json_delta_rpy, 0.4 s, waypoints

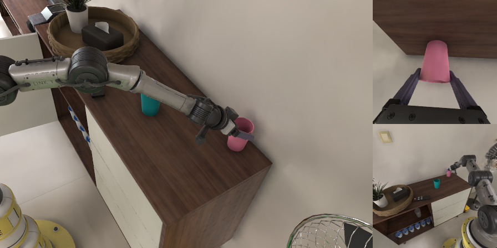R 743 -300 369, 78 -8 -62, 10 99 0, 68. Camera 132 -703 1089, 47 51 -72, 81 -57 13

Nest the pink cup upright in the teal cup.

{"arm": {"position": {"x": -5.5, "y": 8.7, "z": 16.0}, "rotation": {"roll": 0.0, "pitch": 0.0, "yaw": -0.5}, "grip": 0.81}}
